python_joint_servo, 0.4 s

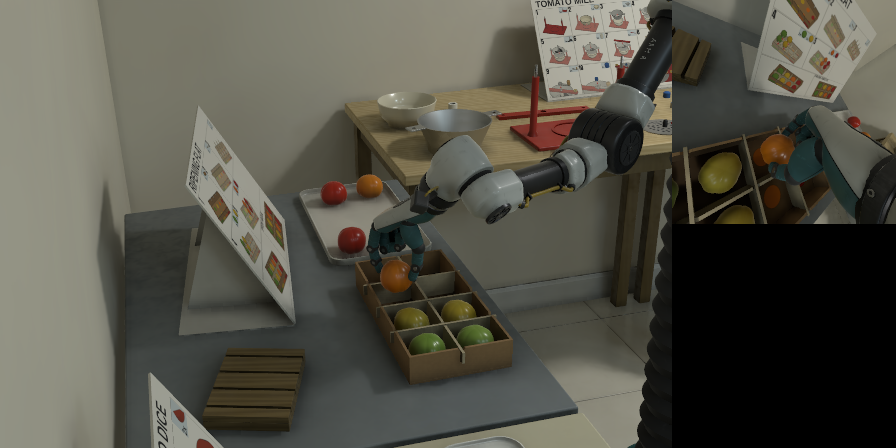R joints 39 3 56 -34 -83 73, 586 -355 85, 1 0 -100, 28 -96 1, 29, tips 16 16 124, 15 76 125, 6 45 63, -10 43 56, -22 42 51. Torso joints 419. Base. Camera 1482 531 749, -60 -69 -42, -74 67 -5
arm.servo_j([0.673, 0.045, 0.985, -0.587, -1.447, 1.281])
arm.gripper.move(0.029)
arm.move_thumb(0.016, 0.016, 0.124)
arm.move_index(0.015, 0.076, 0.125)
arm.move_middle(0.006, 0.045, 0.063)
arm.move_ring(-0.010, 0.043, 0.056)
arm.move_little(-0.022, 0.042, 0.051)
torso.move(0.419)
base.move(0.000, 0.000, 0.000)

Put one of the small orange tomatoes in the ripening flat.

arm.servo_j([0.667, 0.044, 0.857, -0.601, -1.336, 1.358])
arm.gripper.move(0.014)
arm.move_thumb(0.016, 0.028, 0.123)
arm.move_index(0.016, 0.064, 0.124)
arm.move_middle(0.006, 0.044, 0.063)
arm.move_ring(-0.010, 0.042, 0.056)
